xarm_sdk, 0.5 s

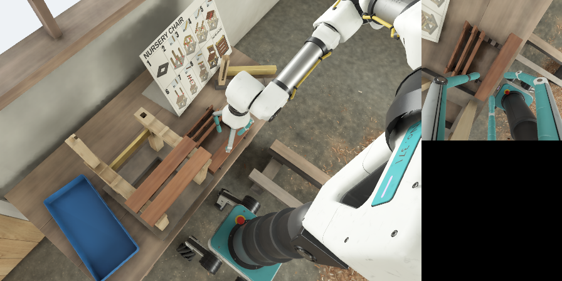R 309 -188 96, 0 -1 -100, -100 1 0, 68, tips 0 -40 200, 35 20 199, -35 20 199. Base. Camera 176 205 966, 18 -36 -92, -79 -60 8
arm.set_servo_cartesian([309.4, -187.8, 96.2, 179.9, -0.4, -90.5])
arm.set_gripper_position(329)
arm.move_thumb(0.0, -39.9, 199.6)
arm.move_index(34.7, 20.2, 199.1)
arm.move_middle(-35.2, 20.4, 199.0)
base.move(0.0, 0.0, 0.0)

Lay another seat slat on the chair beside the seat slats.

arm.set_servo_cartesian([292.8, -205.7, 33.7, 180.1, -0.3, -91.0])
arm.move_thumb(0.0, -39.6, 199.6)
arm.move_index(35.1, 20.5, 199.5)
arm.move_middle(-35.6, 20.7, 199.4)
base.move(0.0, -0.1, 0.0)
